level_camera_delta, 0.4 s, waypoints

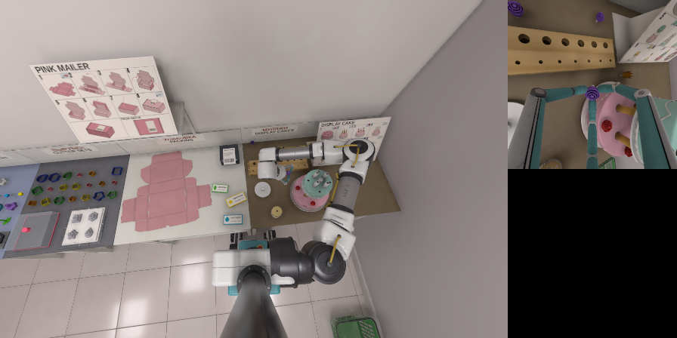R 196 990 429, 49 81 32, 81 -29 -50, 21, tips 0 -16 198, 15 8 199, -15 9 199. Base. Camera 1112, 0 91 42, 100 0 0

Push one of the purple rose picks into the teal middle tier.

R535414492478513532485t500510497i486492494m515491494 B500500500
